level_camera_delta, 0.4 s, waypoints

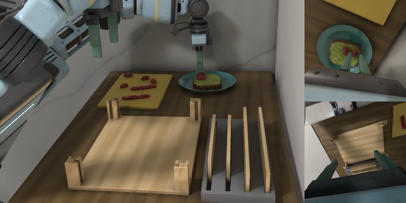R -123 264 969, 0 100 0, 22 0 98, 110. L 137 496 1460, 1 100 -1, 9 1 100, 21. Base. Camera 557, -2 39 92, 100 6 0

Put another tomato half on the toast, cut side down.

R500500500 L349488545500506500500 B500500500
